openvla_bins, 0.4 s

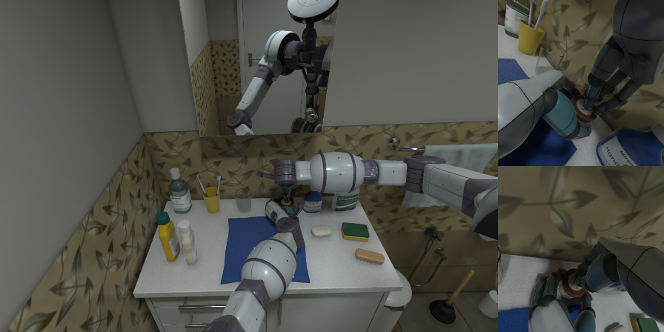R 167 137 1136, 3 81 59, 45 -53 72, 0, tips 21 52 153, 30 66 155, 6 73 155. L 161 175 1159, 50 -5 87, 84 28 -47, 56, tips 21 -20 153, 29 -95 155, 6 -97 155. Camera 831, -3 -83 -56

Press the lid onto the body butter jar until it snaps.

128 135 133 128 128 128 1 128 128 128 128 128 128 128 123 128 128 128 128 128 128 128 87 128 128 128 128 128 128 128 128 128
